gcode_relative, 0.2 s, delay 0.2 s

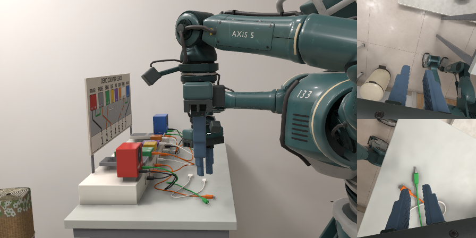R 367 -36 96, -3 5 -100, 79 61 1, 20. L 364 330 242, 0 0 -100, 0 -100 0, 22. Base. Camera 336 993 392, 10 -99 -14, -100 -9 -3

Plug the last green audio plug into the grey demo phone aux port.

T1 G91 G1 X0.7 Y-2.6 Z-26.5 A2.5 B1.8 C-4.3 S19.9
